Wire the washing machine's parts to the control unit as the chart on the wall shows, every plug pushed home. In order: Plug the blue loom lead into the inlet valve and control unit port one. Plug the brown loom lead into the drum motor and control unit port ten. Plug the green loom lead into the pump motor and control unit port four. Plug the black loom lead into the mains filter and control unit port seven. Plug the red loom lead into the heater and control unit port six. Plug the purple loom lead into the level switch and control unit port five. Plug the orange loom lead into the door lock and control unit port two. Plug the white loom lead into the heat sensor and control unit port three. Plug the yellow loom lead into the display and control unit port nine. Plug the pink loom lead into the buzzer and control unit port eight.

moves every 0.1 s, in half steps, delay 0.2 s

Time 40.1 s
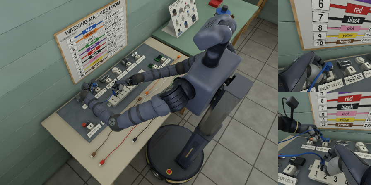C554 R464778447455577455428498569006t514533624i516561625m507545563r490543556l478542551e580744478 L424778461540575552579501439005t515467624i515439625m507455563r490457556l478458551e476727363

R489512485496498501500e484490498 L514512510497502503500
R492514490e488492499 L511514507497502503500
R496512493e491494502 L505512505
R497508497e493494504 L503510503
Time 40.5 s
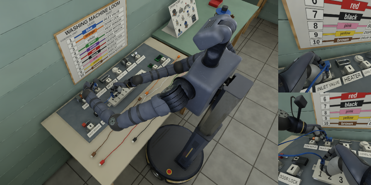C554 R461780444455576453427499568006t514533624i516561625m507545563r490543556l478542551e577742478 L426780463539577550578501438005t515467624i515439625m507455563r490457556l478458551e477728364

hold
hold
R502500499
hold
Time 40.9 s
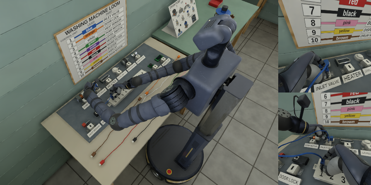C554 R460782443455576452427500568006t514533624i516561625m507545563r490543556l478542551e575741479 L427783464539578550578501437005t515467624i515439625m507455563r490457556l478458551e477729365

hold
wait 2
R500500500
Rt502509497i501491497 Lt501491497i501509497
R500500500t503512497i502488496 L500502500500498500500t501488496i502513496
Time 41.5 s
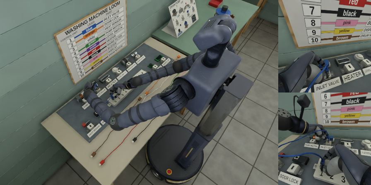C554 R460782443455576452427500568006t514533624i516561625m507545563r490543556l478542551e575741478 L427783464539578550578501437005t515467624i515439625m507455563r490457556l478458551e477729365

R500504502500498500500e494490509 L500504502t501487496
R500506502t502513496e491486512 L500506500
R500508502t501513496e491490510 L500506500
R500508500e494494507 L502508500498500501500
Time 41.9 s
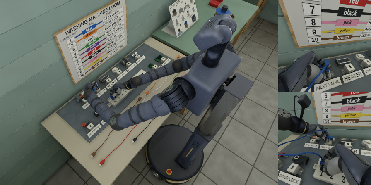C554 R460783443456576452426500568005t515533624i516561625m507545563r490543556l478542551e575740479 L427783464538578550578501438004t514467624i515439625m507455563r490457556l478458551e477729365

R502508500e496494507 L502508500
R502510500500500498500e496492507 L502510499500500500500t502485495i503515495
R501512502t501513496i502486495e495494505 L502514499t502482494i503518493
R502514500t501516495i502483494e497494505 L502516500t502479493i503521492
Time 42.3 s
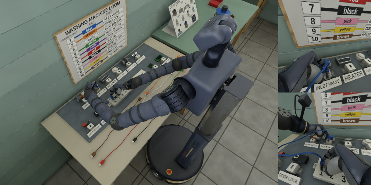C554 R460784443455576452426499568004t516534624i516560625m507545563r490543556l478542551e573738481 L427784464537578549578502438004t515467624i516439625m507455563r490457556l478458551e477729366

R502514500t502519493i503481492e497494505 L502514500t502477491i503523490
Rt502522491i504478491e497496503 L502512499t503474490i505525489
Rt502525490i504476489 Lt503473489i505526488
Rt502526489i501475488
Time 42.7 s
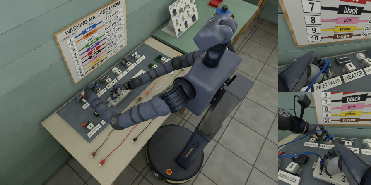C554 R460785443455576452426499568003t516534624i517560625m507545563r490543556l478542551e572737483 L427785464537578550578502438004t515466624i515440625m507455563r490457556l478458551e478730366

Rt500527489i498475488 L500512500
Rt502527489
L502512500
hold
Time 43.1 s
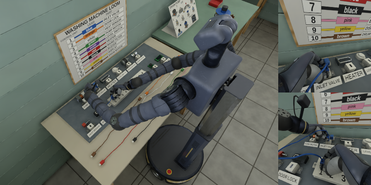C554 R460785443455576452426499568004t515534624i516560624m507545563r490543556l478542551e572736483 L427785464537578550578502438003t516466624i516440625m507455563r490457556l478458551e478730366

hold
hold
R500512502e495494503 L502512500
R500514502e493490504 L502514500
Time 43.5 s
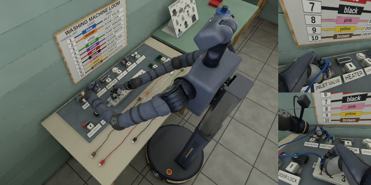C554 R460785443455576452426499567004t516533624i516560624m507545563r490543556l478542551e572736483 L427785464537578550578502438003t516466624i516440625m507455563r490457556l478458551e478730366

R500518502i505476489e495494503 L502518500
R501520502e498500500 L502520500
R501522502e501504496 L502522499
R501526502e501506494 L502524499
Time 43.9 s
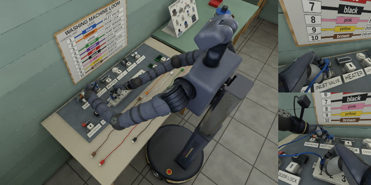C554 R460785443455575452426499567004t516534624i516560624m507545563r490543556l478542551e571734484 L427785464537578550579502438003t516466624i516440625m507455563r490457556l478458551e478730366

R501528502 L504526499
R503530503 L504528499
R503532503 L504530499
hold
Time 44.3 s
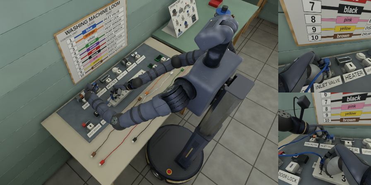C554 R460786443455575452426499567004t516534624i516560624m507545563r490543556l478542551e571734484 L427786464537578551579503438003t517466624i516439625m507455563r490457556l478458551e478730367

R502524500
hold
hold
hold
R502516500500500498500t501523490i504478491 L502516499i504527488
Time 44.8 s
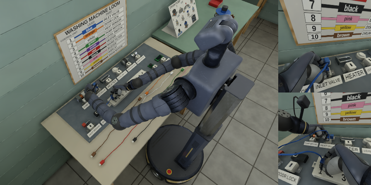C554 R461787443455575452426499567004t517534624i516561624m507546563r490543556l478542551e571735484 L427787464537578551579503438003t517465624i516439625m507455563r490457556l478458551e479731367

R500510500t500510497i501491497 L502510500498500500500t501479492i503521491m500500502r500500501l500500501
R500508502t500499500i500501500 L502506500t499494497i500508497m500500504r500502506l501503503
R500504502t500498500i500502500 L500504500500500500500t499506500i499495500m500501505r500502505l501502505
R500502500500500500500t500497500i500502500 L500504500t499509501i499493501m499501508r500502507l501502507
Rt500497500i500503500 L500502500t499509501i499492501
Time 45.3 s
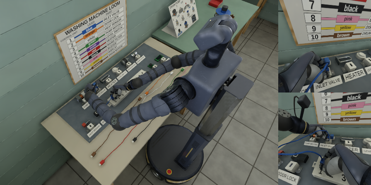C554 R461787443455575452426499567005t517533624i515562625m507546563r490543556l478542551e572735484 L427786464537578550579503438004t516466624i516438625m507455565r490458558l478459552e479731366

Rt499493500i500505500m500498503r500499504l500499503 Lt499505500i499496500m500500505r500500504l500500503
R500496500t499495500m499500506 L500494498t500501500
R505490505t498497500m499500506r500498507l501498506 L494486490i500501500
R511482513i500500501m500500506 L488474483
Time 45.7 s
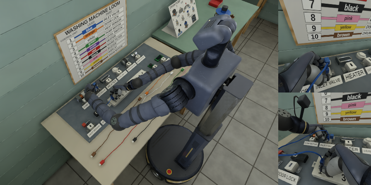C554 R461787443455575452426499567012t517529624i515566625m507545564r490542557l478541552e572735484 L427787464537578550579503438016t515475624i515431626m506457573r490460565l479461559e479731366

R520468521m500500502r500500503l500500503 L478454470
R526456529m500500502r500500502l500500502e521484548 L471436460500500502500
R531450532m500500502r500500502l500500502e524478553 L468422455495500505500
R533446533502500500500e527478552 L470414456490498508500
